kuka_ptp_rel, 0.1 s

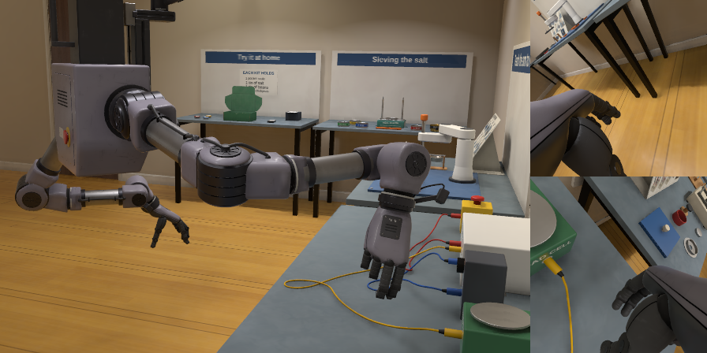R joints 5 77 84 70 -108 120, 348 -683 906, 14 40 -90, -62 -67 -40, 42, tips 15 18 124, 23 75 125, 5 75 125, -11 40 66, -27 37 60. L joints -36 22 128 8 -54 16, 298 334 688, 0 0 -100, -100 1 0, 96, tips 15 12 123, 26 -105 124, 5 -106 125, -16 -106 122, -40 -102 103. Torso joints 356. Base. Camera -339 -1426 1301, 49 85 -20, 87 -49 2

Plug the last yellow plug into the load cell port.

END
